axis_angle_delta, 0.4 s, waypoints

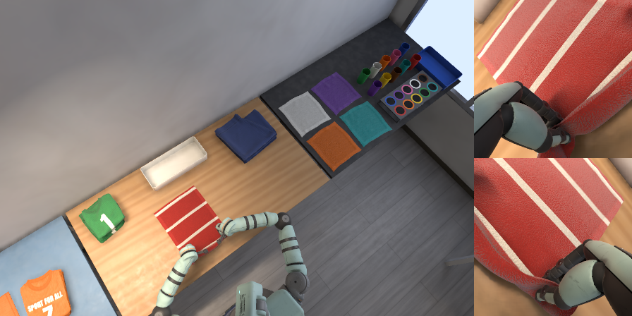R 567 -104 820, -42 3 -91, 91 4 -42, 0, tips 13 28 105, 18 41 105, 3 39 105. L 575 80 823, -42 0 -91, -90 12 41, 1, tips 13 -27 105, 18 -41 105, 3 -40 105. Base. Camera 318 119 2662, 28 -28 -92, -61 -79 5

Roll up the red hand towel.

right position: 0.4 0.1 -0.2; rotation: 0.02 0.95 0.31 6.2; gripper: 0.0; thumb: 0.5 4.1 -2.3; index: -0.4 -2.5 -1.4; middle: 0.2 -1.1 -0.7
left position: -0.1 0.1 -0.2; rotation: 0.01 0.97 0.23 6.2; gripper: 0.0; thumb: 0.5 -3.9 -2.2; index: -0.4 2.6 -1.6; middle: 0.1 1.1 -0.8
base: 0.0 0.0 0.0
